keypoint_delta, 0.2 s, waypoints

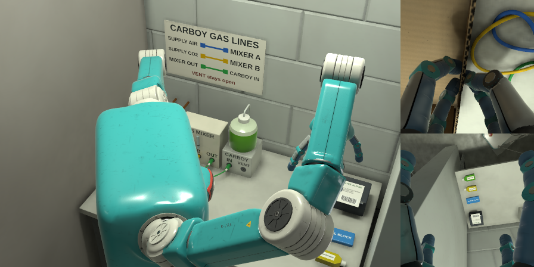R 248 718 788, 0 100 0, -17 0 99, 126, tips 0 -73 123, 72 0 123, 0 72 123, -72 0 123. L -165 1369 1353, -1 100 -1, -72 0 69, 3, tips 0 -2 120, 14 0 123, 0 -18 124, -9 0 121. Base. Camera 1426, -1 63 78, 100 2 0

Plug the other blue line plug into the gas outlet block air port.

R500500501500500500500501500 L505502507501500495500500509t500479482i488500494m500516492r512500493 B500500500
